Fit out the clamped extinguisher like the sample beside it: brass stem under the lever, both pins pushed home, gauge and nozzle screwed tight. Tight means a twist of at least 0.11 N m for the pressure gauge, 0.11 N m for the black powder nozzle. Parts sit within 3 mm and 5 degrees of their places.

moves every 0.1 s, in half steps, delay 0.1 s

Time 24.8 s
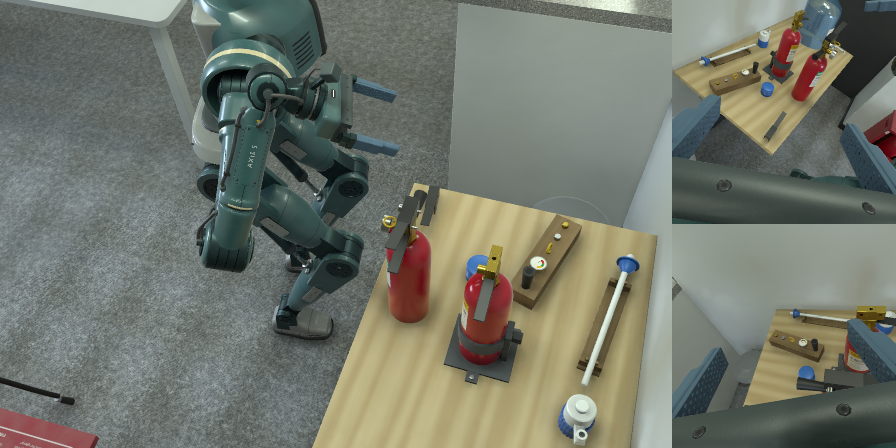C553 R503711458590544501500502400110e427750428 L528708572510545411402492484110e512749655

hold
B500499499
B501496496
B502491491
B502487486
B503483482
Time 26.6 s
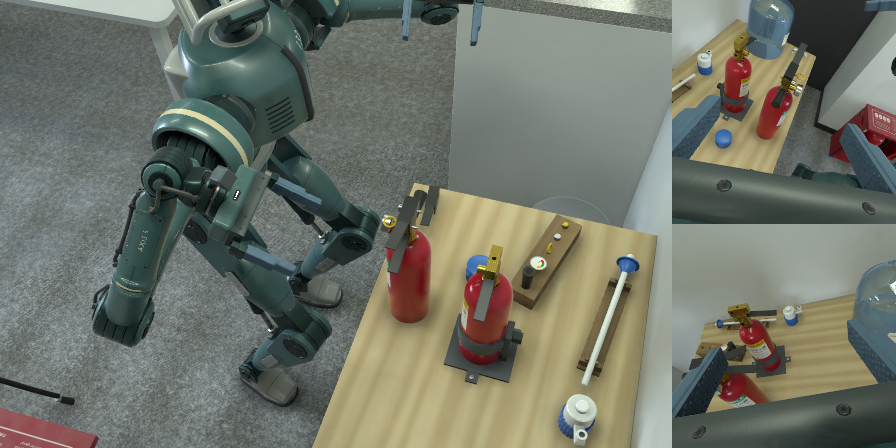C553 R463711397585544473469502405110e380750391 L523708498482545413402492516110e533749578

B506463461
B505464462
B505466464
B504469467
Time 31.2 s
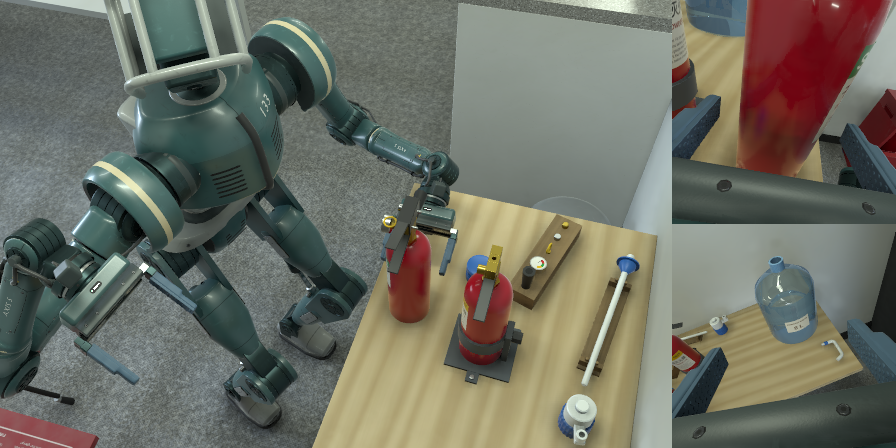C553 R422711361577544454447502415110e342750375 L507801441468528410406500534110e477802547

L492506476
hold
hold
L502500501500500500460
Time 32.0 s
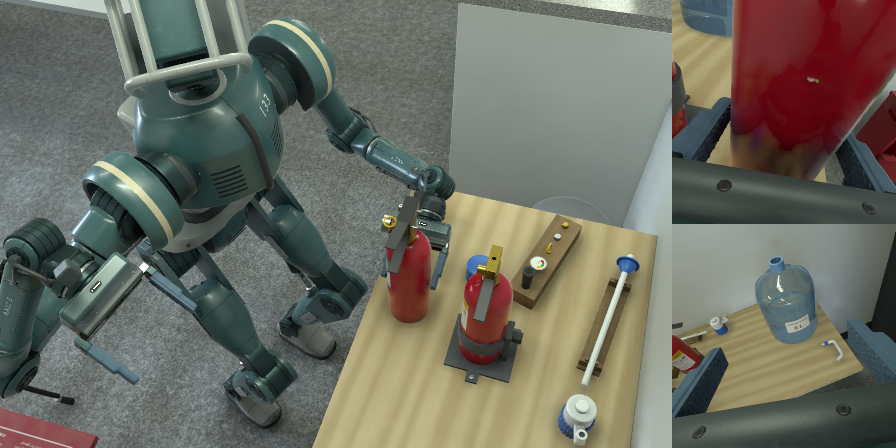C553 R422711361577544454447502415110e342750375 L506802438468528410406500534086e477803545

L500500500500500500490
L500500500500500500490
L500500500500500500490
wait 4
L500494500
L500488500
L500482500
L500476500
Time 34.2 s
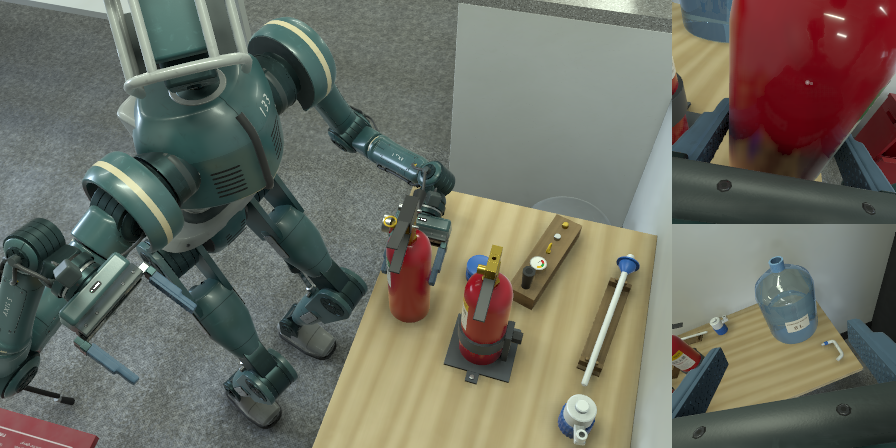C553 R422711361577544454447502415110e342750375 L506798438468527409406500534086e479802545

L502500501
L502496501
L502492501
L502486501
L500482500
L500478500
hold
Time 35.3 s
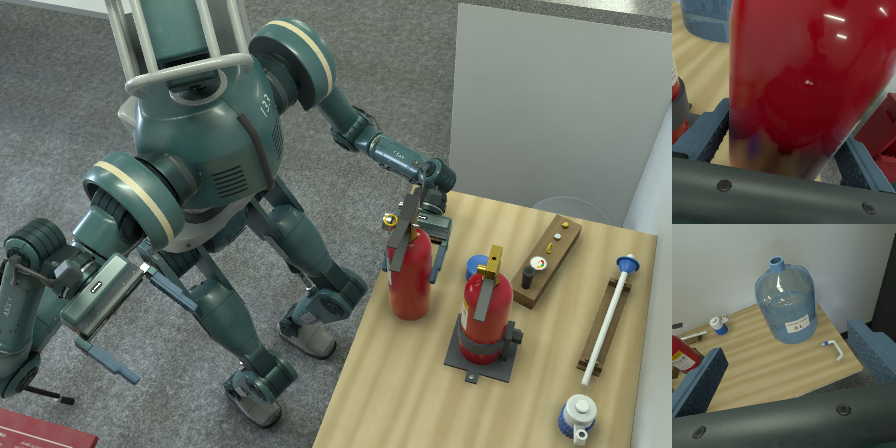C553 R422711361577545454447502415110e342750375 L507795438468528410406500534086e480802545

hold
L490492472
L479492444
L472490425
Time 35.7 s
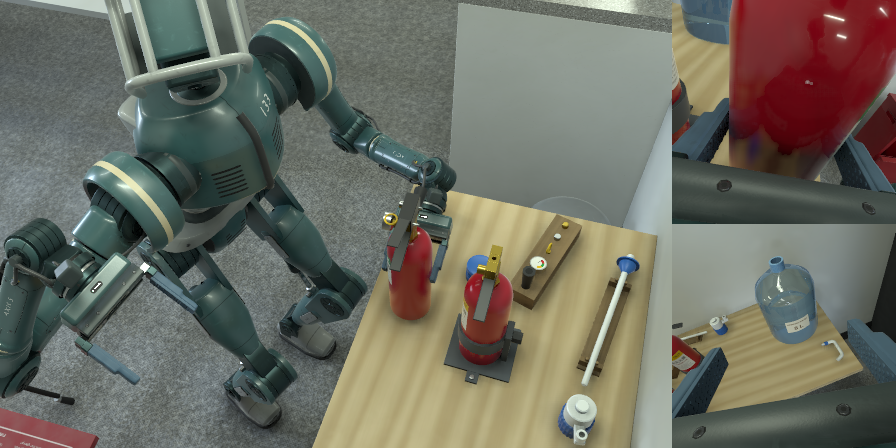C553 R422711361577545454447502415110e342750375 L506796435468529410406500534086e480803540

L472490425
L473488423
L473488423e494506435
L473488423
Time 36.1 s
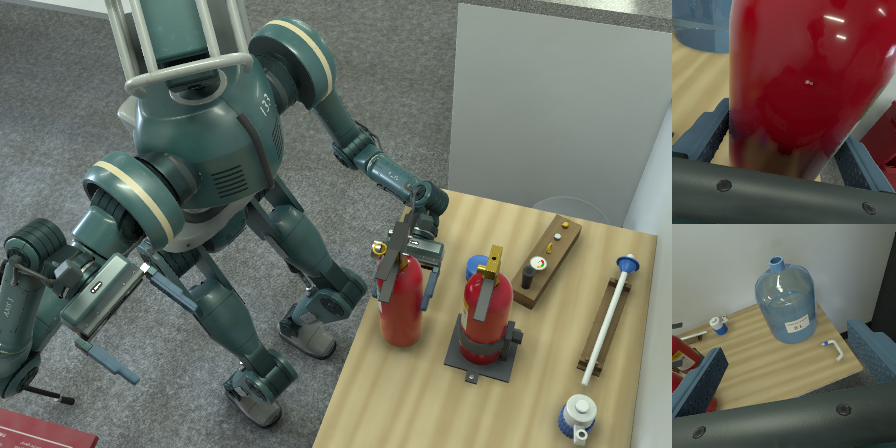C553 R422711361577545454447502415110e342750375 L500796419468529410406500534086e480804528

L472488425
L472488425
L472490425
L476496434
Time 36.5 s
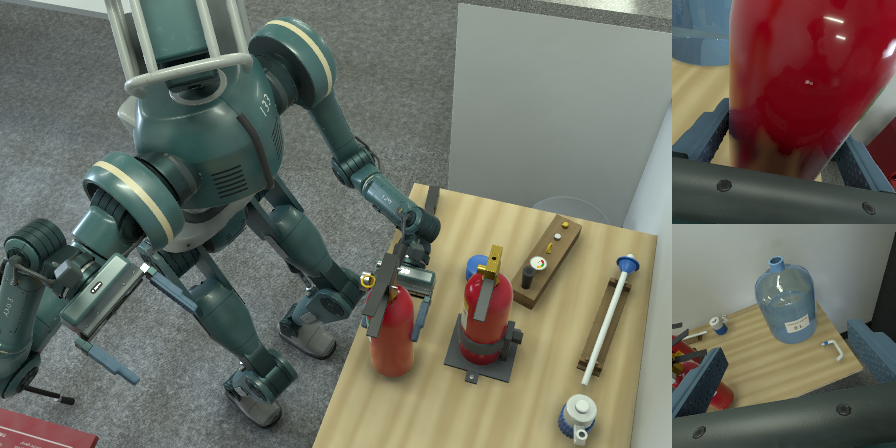C553 R422711361577545454447502415110e342750375 L495796403468529410406500534086e480804515

L480500447
L488504471e486500474
L495504490e488502490
L499500502
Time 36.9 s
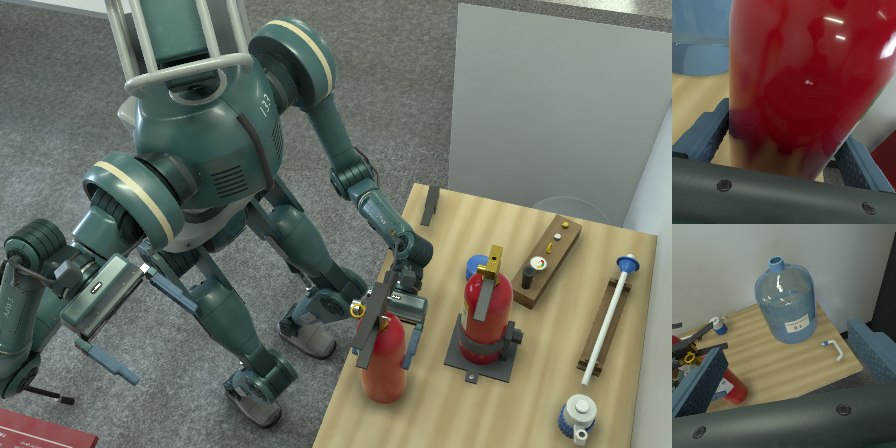C553 R422711361577545454447502415110e342750375 L491798393468528410406500534086e478803509

hold
hold
hold
L498504499500500500524
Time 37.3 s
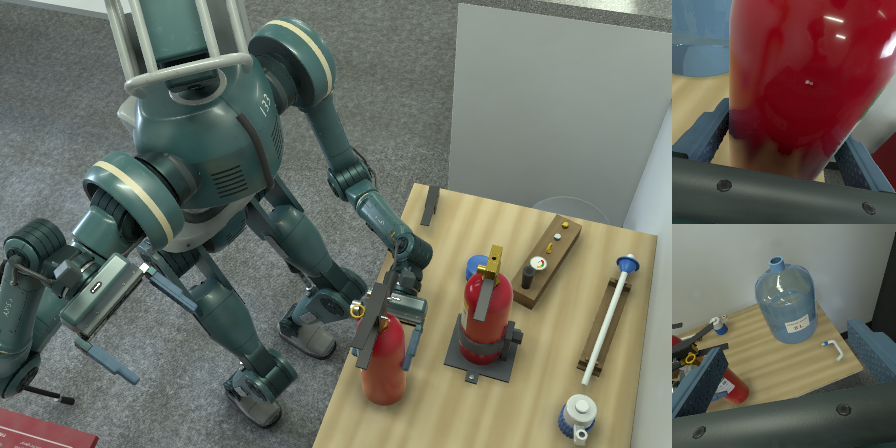C553 R422711361577544454447502415110e342750375 L491798393468528409406500534086e478803509

hold
hold
hold
hold
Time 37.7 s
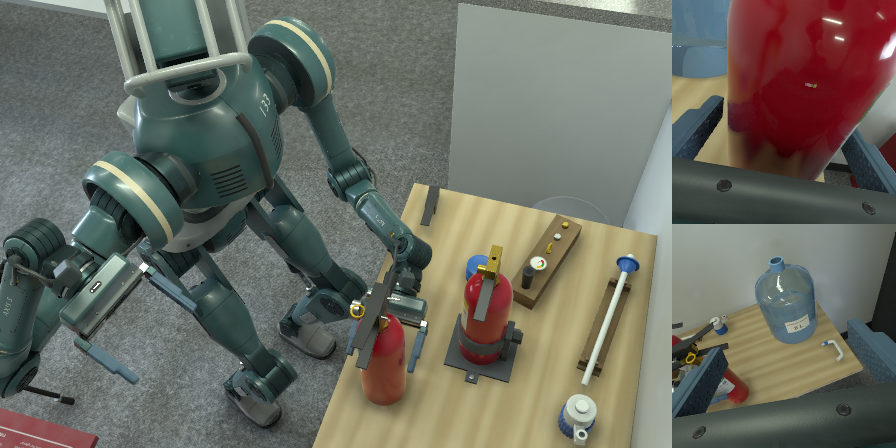C553 R422711361577544454447502415110e342750375 L491798393468527409406500534110e478803509

hold
L507498519
L518486550
L529474578
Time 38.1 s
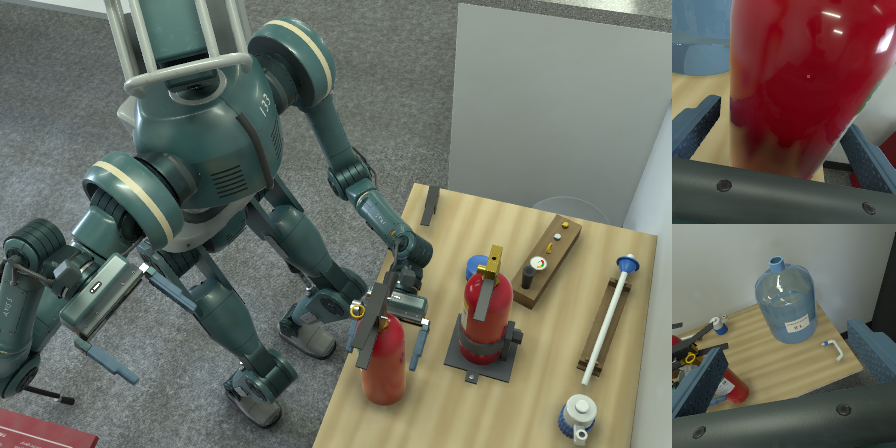C553 R422711361577544454447502415110e342750375 L493797398468528409406500534110e478804512

L532468594
L542472598503496499460e514500571
L556480595507492500460e515496566
L570488587509488501460
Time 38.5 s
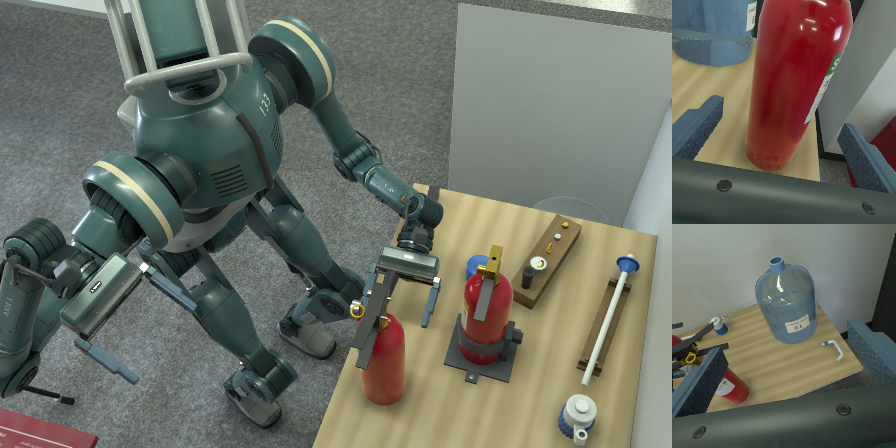C553 R422711361577544454447502415110e342750375 L502792418471530409405500531096e482804527

L581496581510488499460
L586502577510488499460
L587504575510488499460e526482545
L588506573509488501461e523482538
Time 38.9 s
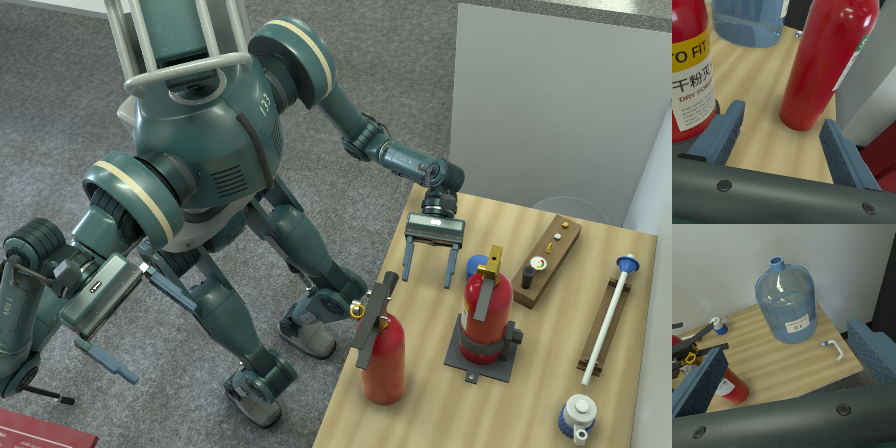C553 R422711361577544454447502415110e342750375 L519791434479536409402498522060e488800539

L590506572507490500500e525480535
L592508571508490498500e529478533
L593508569508490498500e529478528
L593510567507490500500
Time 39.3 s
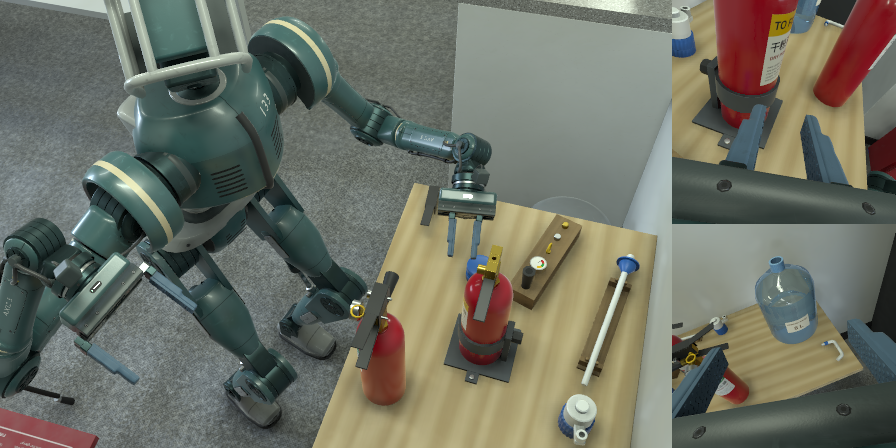C553 R422711361577544454447502415110e342750375 L538793449486541410401498515030e493796545

L593512567507490500500
L594514568507488500500
L594514568507488497500
L594516565507488497500e533476504
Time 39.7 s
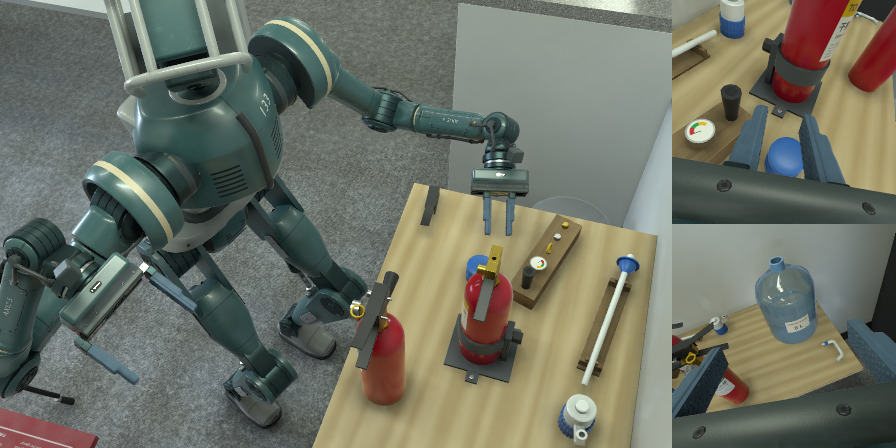C553 R422711361577544454447502415110e342750375 L558795463493546411400498507030e500790550

L595518563508488498500e534474498
L596522562509488501500e538472496
L596524562510486499500e542468494
L593530555510484499500
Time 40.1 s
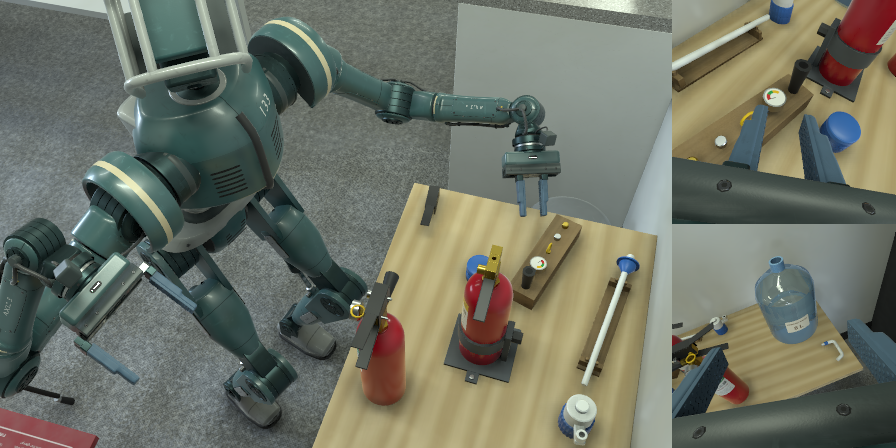C553 R422711361577544454447502415110e342750375 L578800476501551414400498498030e508785549

L589538547511482498500
L572540532511482498500
L544536514508484498500
L521524501506490499500
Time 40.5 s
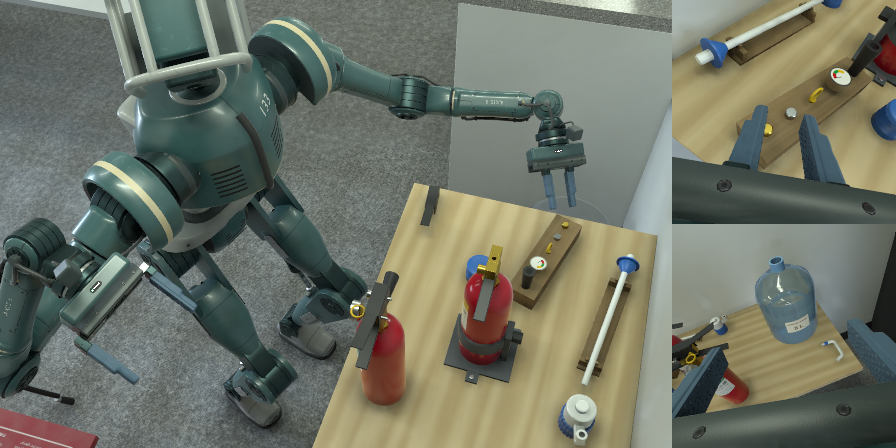C553 R422711361577544454447502415110e342750375 L593807483511556418401499486030e514780546

L507514497
L503504499501498498500
hold
hold
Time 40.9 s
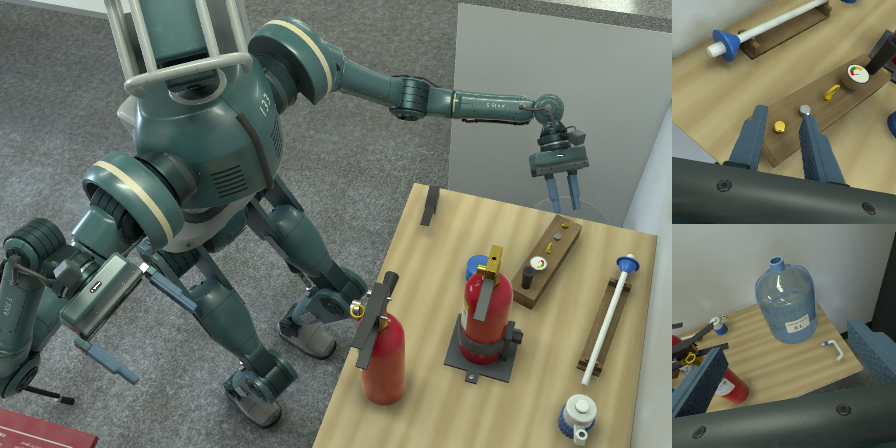C553 R422711361577544454447502415110e342750375 L594809483513557419401500484030e513780545

L501518484500500500494
L504536472
L503540473499500497500
L502530489499500497500
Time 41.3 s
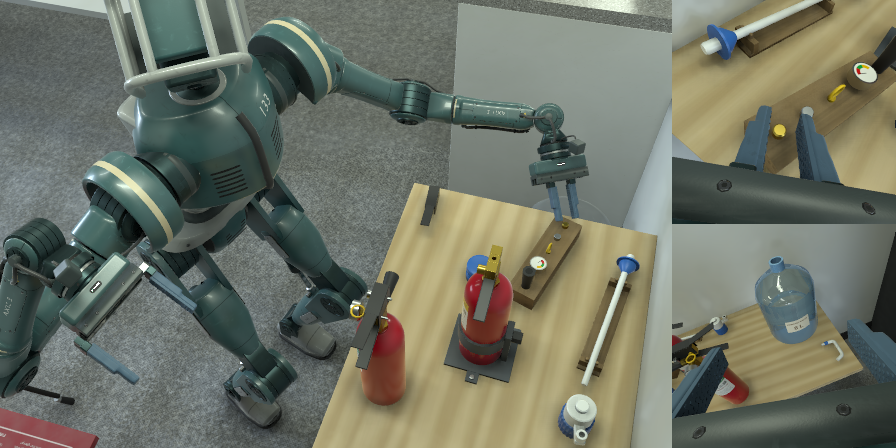C553 R422711361577544454447502415110e342750375 L594814479513557419401501484024e514781542

L499520497
hold
hold
L500500500500500500476
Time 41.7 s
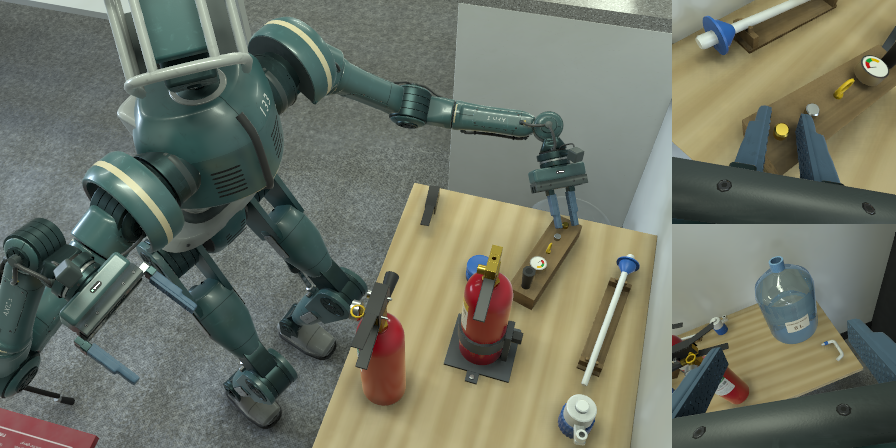C553 R422711361577544454447502415110e342750375 L594817478514557419401501484024e514782541

hold
hold
hold
hold
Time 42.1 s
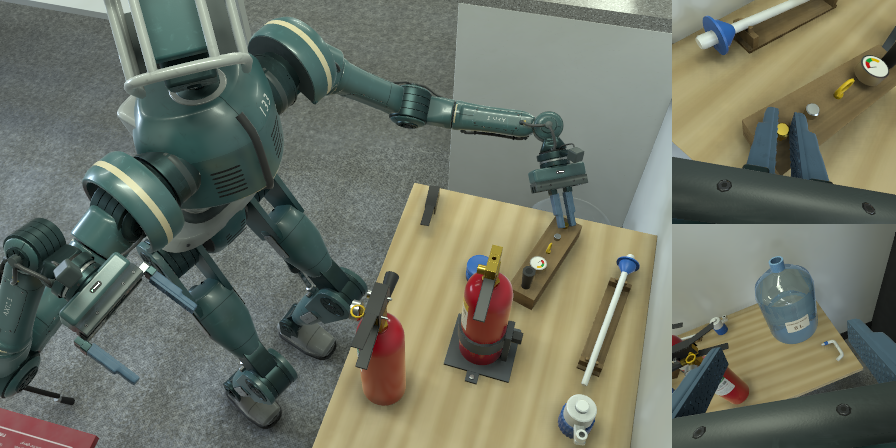C553 R422711361577544454447502415110e342750375 L594817478514557419401501484012e514782541

hold
L499470502
L497440498
L483418486500504500500e499496516
L465414470502506501500e497500512
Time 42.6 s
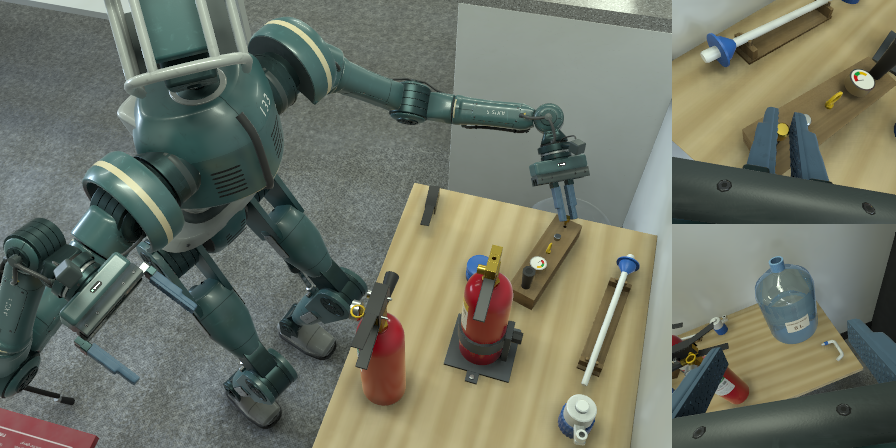C553 R422711361577544454447502415110e342750375 L593807477513557419401501485012e514781544

L452412457502508501500
L446416451500508500500
L441422448
L439424447499506502500
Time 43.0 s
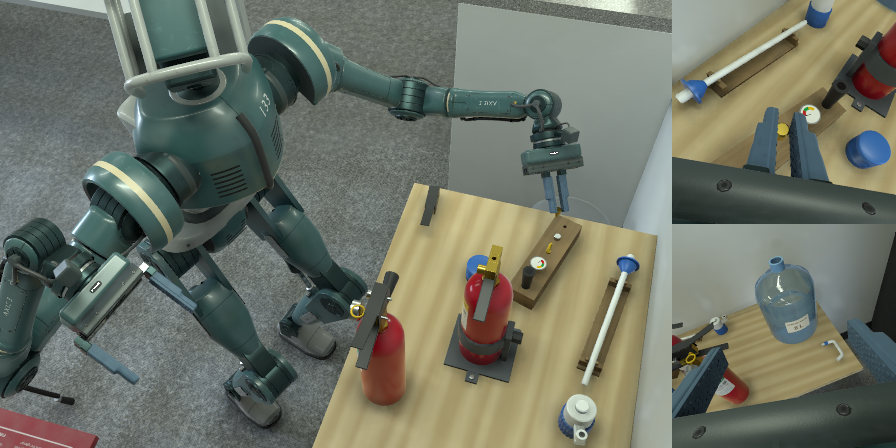C553 R422711361577544454447502415110e342750375 L582789468510557419401501489012e513781546

L439424444499506502500e506498487
L440424442500506500500e511496479
L438428441500506500500e513494475
L438428441500506500500e517490470
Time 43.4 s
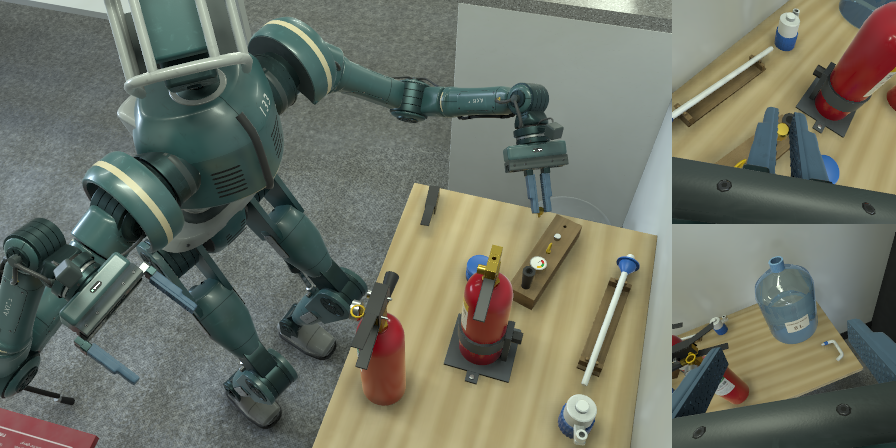C553 R422711361577544454447502415110e342750375 L569774456506558418400501493012e515780542

L436430440499506502500
L436432440
L437432438500504500500
L438432437500506500500
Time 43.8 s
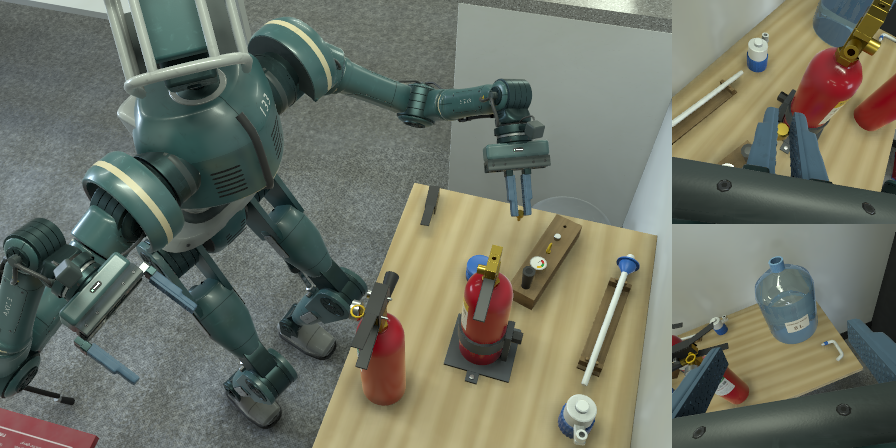C553 R422711361577544454447502415110e342750375 L555759444503558418400501496012e519776534

L438434434500506500500e522478436
L438436434500506500500e518476431
L439438432500508500500e516472430
L445444434500508500500e514468430
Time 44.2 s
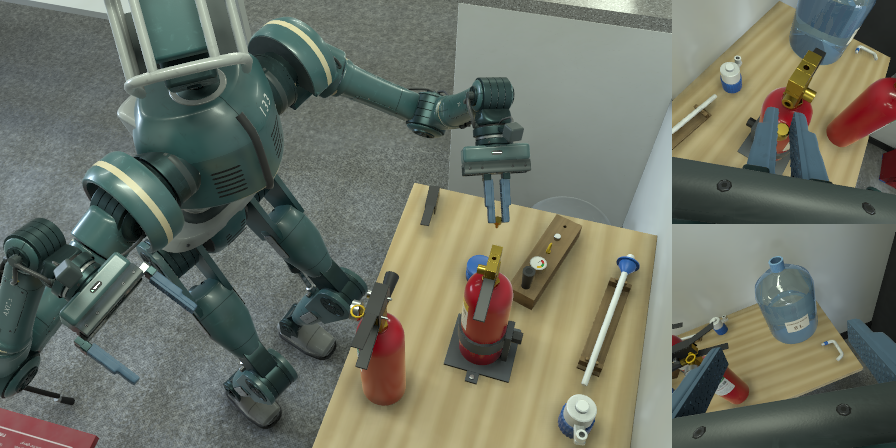C553 R422711361577544454447502415110e342750375 L542745430499558418400501501012e524771520

L454456438499508502500
L467468443497506501500
L485488457498506499500
L498502473500506500500
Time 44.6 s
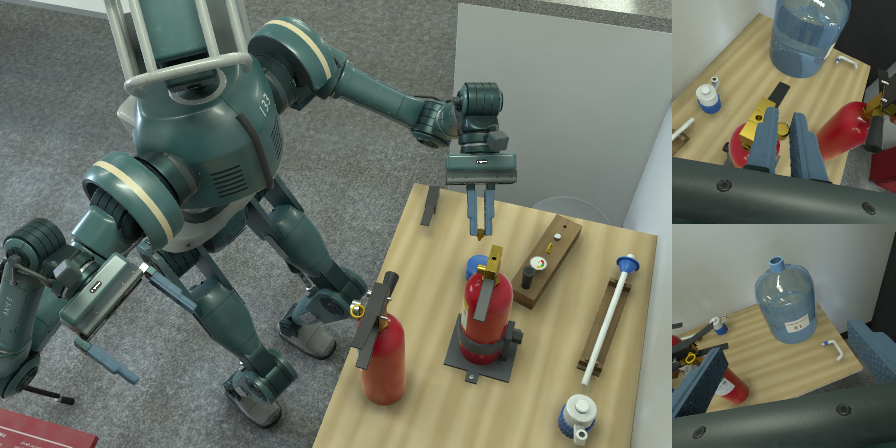C553 R422711361577544454447502415110e342750375 L535739418495557418400500506012e525766509

L505506489
hold
hold
L500500500
hold
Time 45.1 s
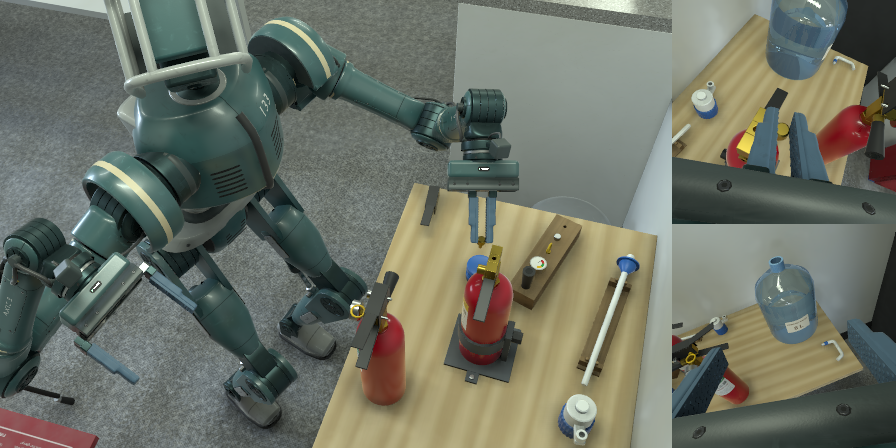C553 R422711361577544454447502415110e342750375 L535740417494558418400500508012e525765508

L509502494
L526506486500502500500
L532508483
L523506486
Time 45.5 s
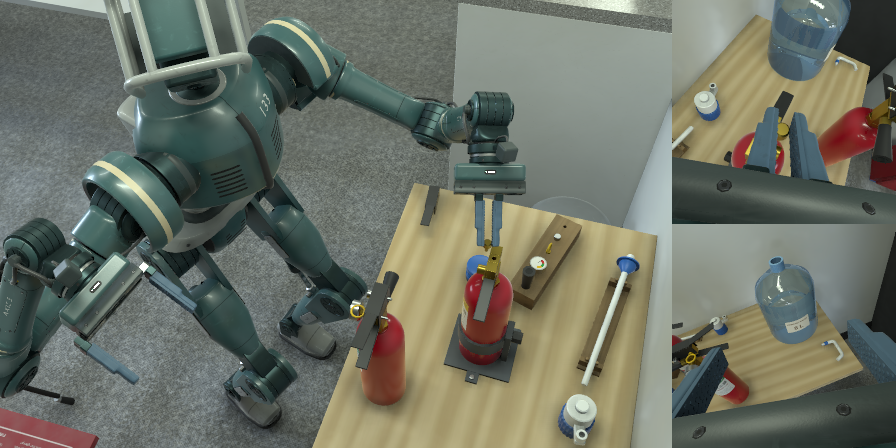C553 R422711361577544454447502415110e342750375 L540741414493558419400500509012e525764507

L512508493
L504514498
L500524500
L500526500
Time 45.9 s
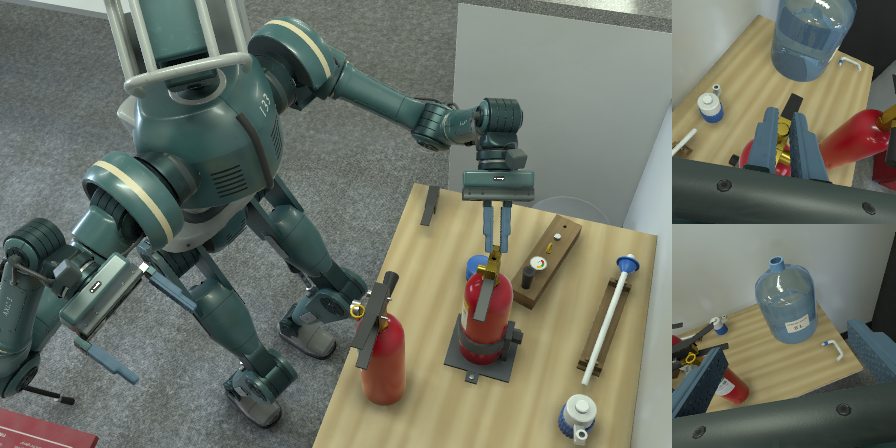C553 R422711361577544454447502415110e342750375 L541743413493558419400500509012e525765507

L500522500
L500516500
L499512502
hold
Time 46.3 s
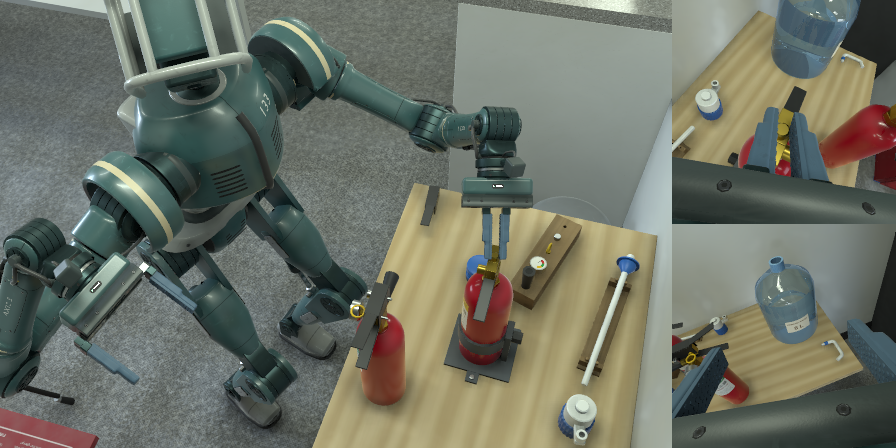C553 R422711361577544454447502415110e342750375 L541747413493557418400500509012e524767509

L500504500
hold
hold
L500504500500500500510
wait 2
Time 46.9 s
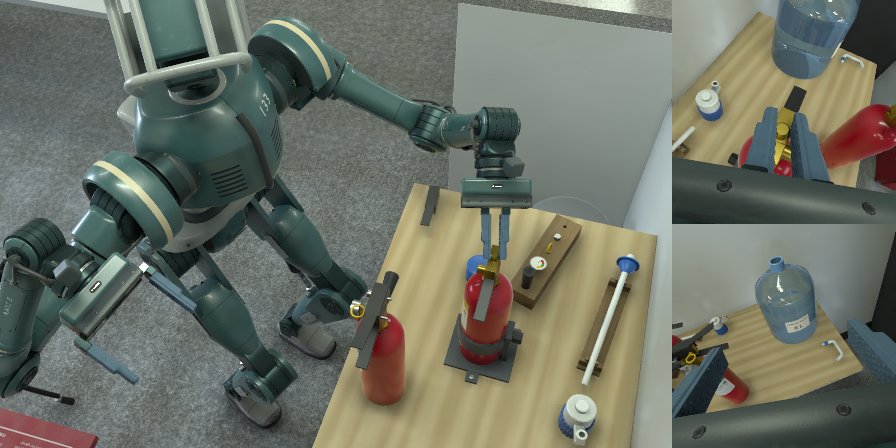C553 R422711361577544454447502415110e342750375 L541748413493557418400500509022e524768509

hold
L502488515502500501527
L505470544e508492517
L503468573500502500500e508500539
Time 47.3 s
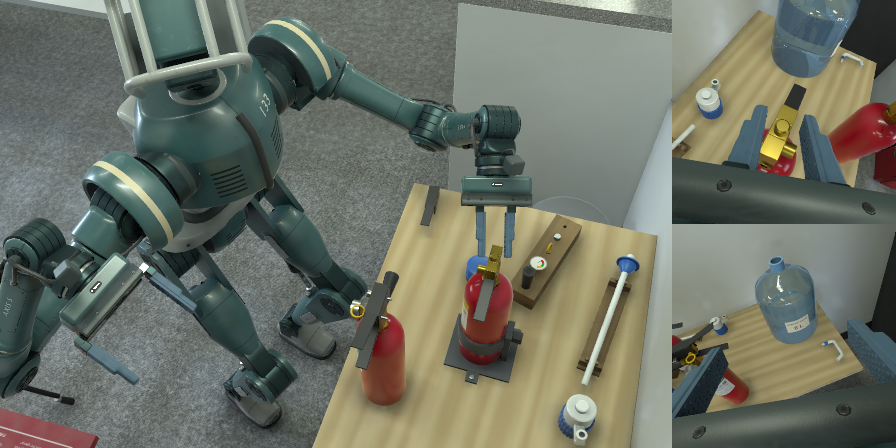C553 R422711361577544454447502415110e342750375 L541745417493558419400500508040e524767511

L497490593e502514563
L492518602500504500500e490530582
L487538601500506500500e479538589
L484552599500506500500e468544594
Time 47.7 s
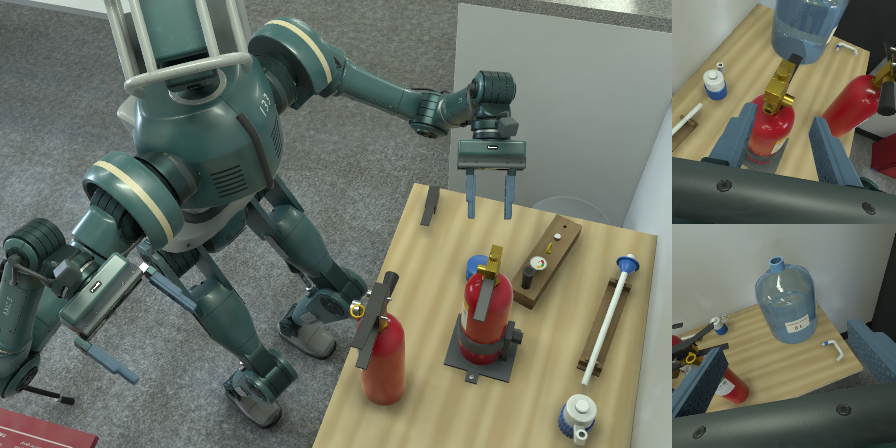C553 R422711361577544454447502415110e342750375 L540747437491557418401500511049e523772526

L483558596502506501500e460542596
L483562594e451540592
L482566591500504500500
L483570589500504500500
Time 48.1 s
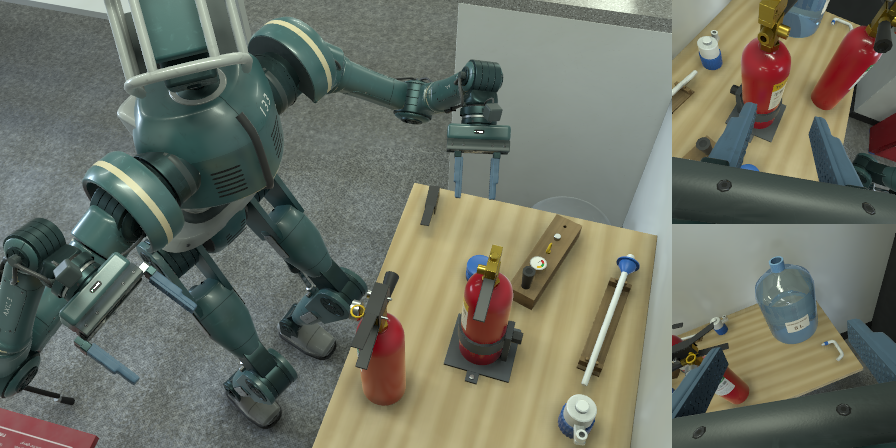C553 R422711361577544454447502415110e342750375 L536761459489557419401501514049e513781546

L483570589500504500500
L483570586502504501500e420532565
L481572585502504501500
L482576584502504501500
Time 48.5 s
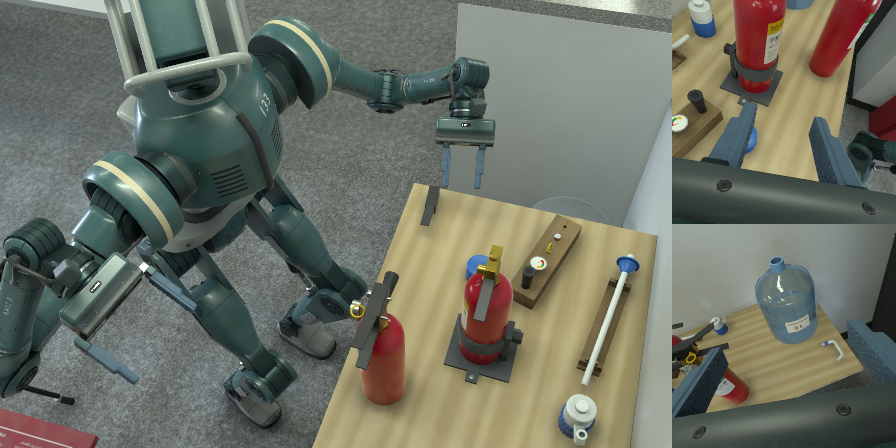C553 R422711361577544454447502415110e342750375 L533773475487557419401500516049e496787560

L482578584500504500500
L481578581500504500500
L481580578502504501500e419516526
L480582575502504501500e424512518
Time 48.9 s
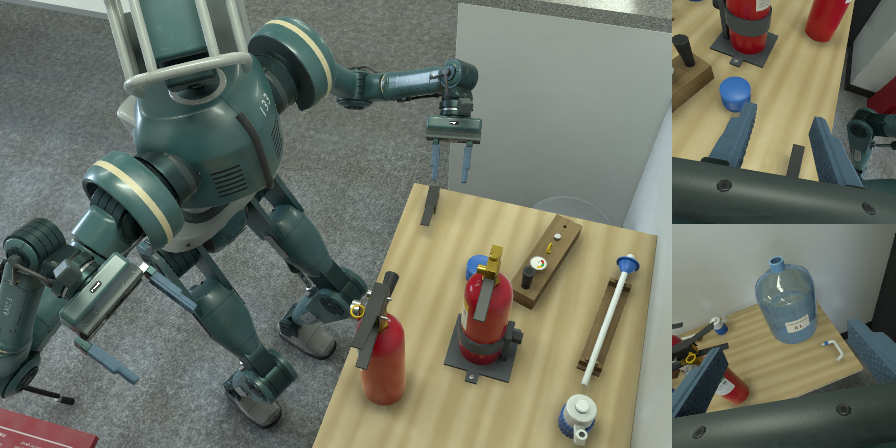C553 R422711361577544454447502415110e342750375 L530789492485557419402501519049e478791568

L481584574500504500500
L481584566500506500500
L482586555502506501500
L485574535502506501500
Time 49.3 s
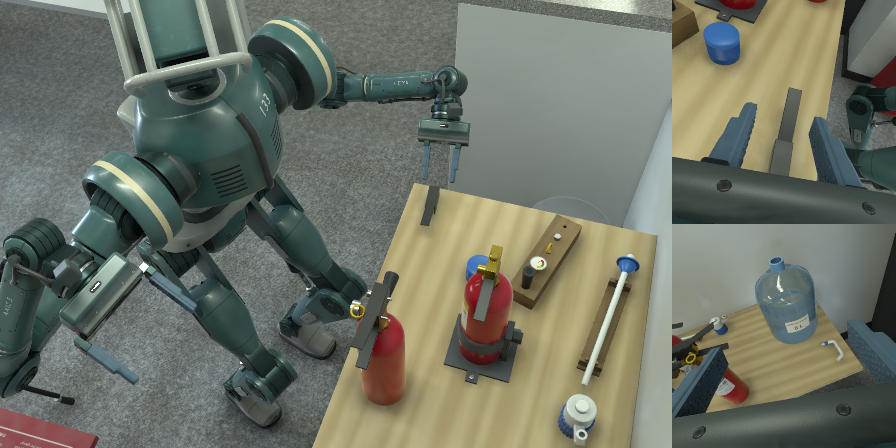C553 R422711361577544454447502415110e342750375 L526807506482557420402500522049e465792571

L489556517
L493532503
L497514501
hold
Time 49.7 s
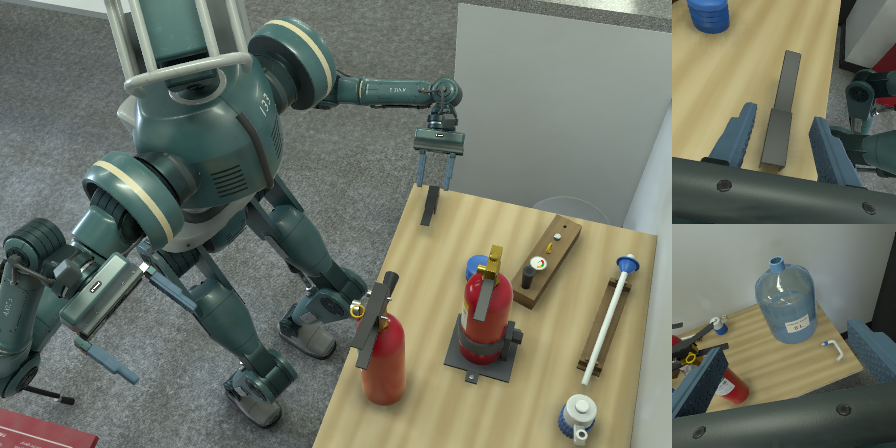C553 R422711361577544454447502415110e342750375 L524815508481557420403500524049e463792571

hold
hold
L499522490500502500491
L497546482
L498550485500502500500e497514479
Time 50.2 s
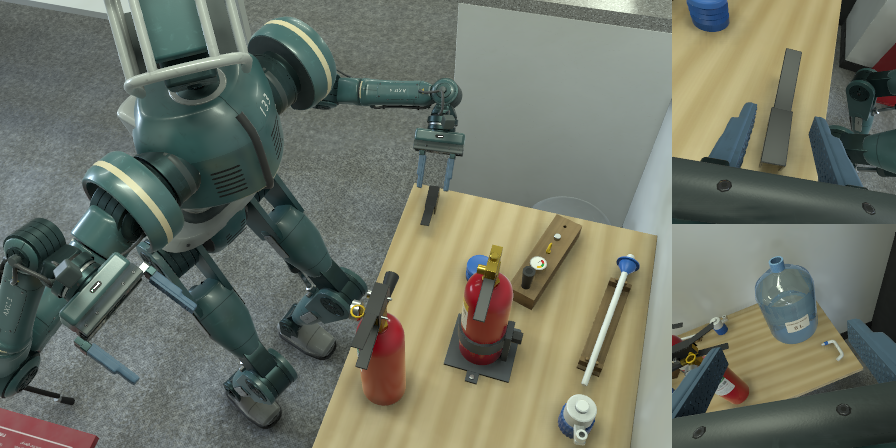C553 R422711361577544454447502415110e342750375 L524818507480557421403500524044e463793570

L500538493
L501522498
hold
hold
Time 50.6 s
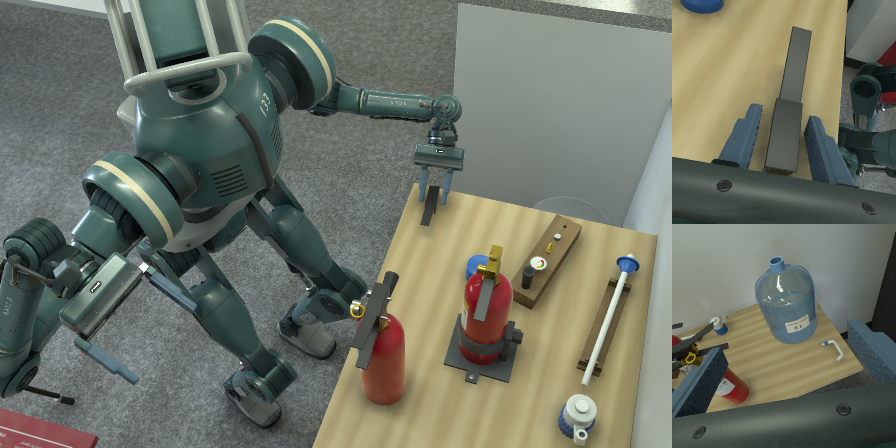C553 R422711361577544454447502415110e342750375 L524825505480557421403500525040e462795568

L500500500500500500460
hold
hold
hold
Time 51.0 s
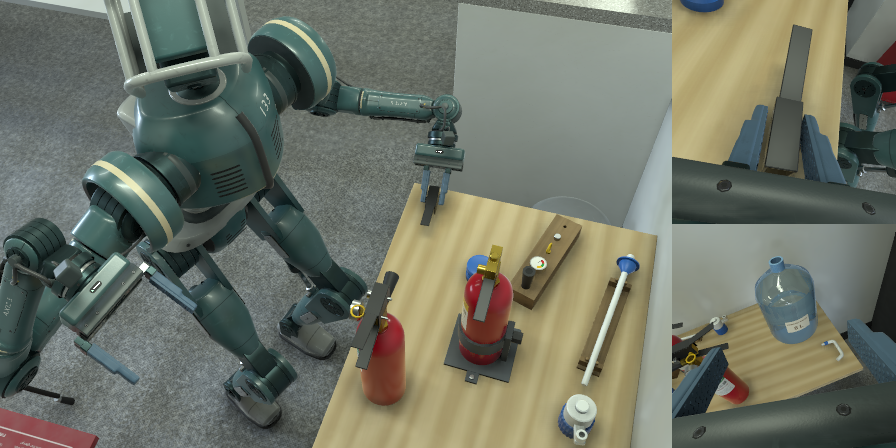C553 R422711361577544454447502415110e342750375 L524825505480557421403500525024e462795568

hold
hold
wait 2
L499466494
L498432485
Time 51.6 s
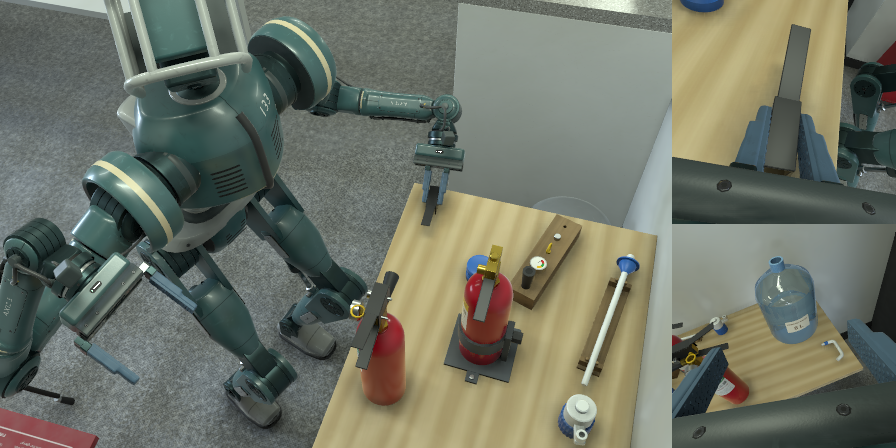C553 R422711361577544454447502415110e342750375 L524823505480557421403500525024e463794568

L495412463501502498500
L493410444500504500500
L493412429e544506483
L492414424e552508474
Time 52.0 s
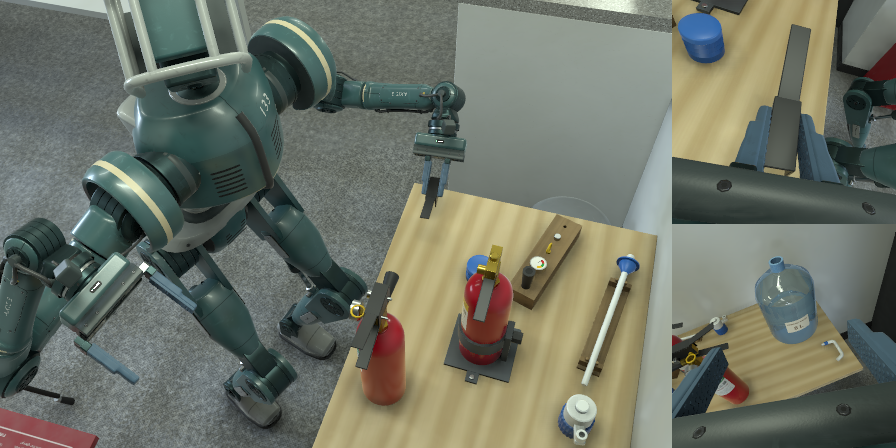C553 R422711361577544454447502415110e342750375 L523805495478558421404500527024e469794568

L494416420498502499500e560506470
L495418419
L496422417499502502500
L495422416499502502500
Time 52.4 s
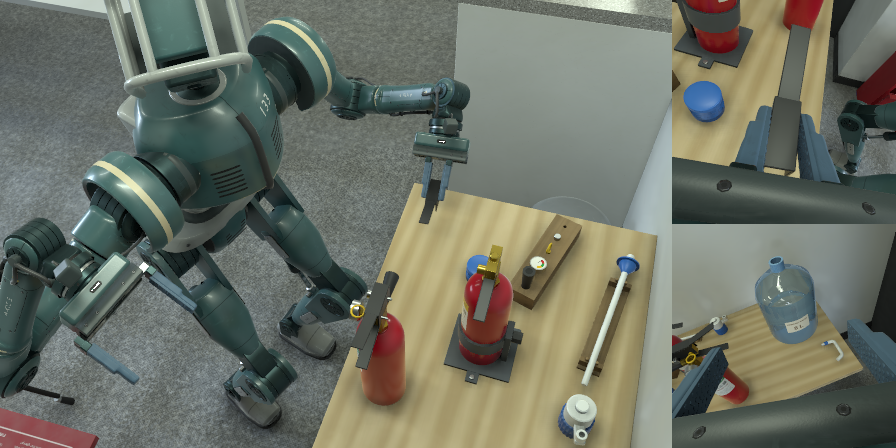C553 R422711361577544454447502415110e342750375 L521787477477558422404500528024e483794561

L495424416
L496424414498502499500e581486433
L498424413e581480421
L500426412500502500500e578474415
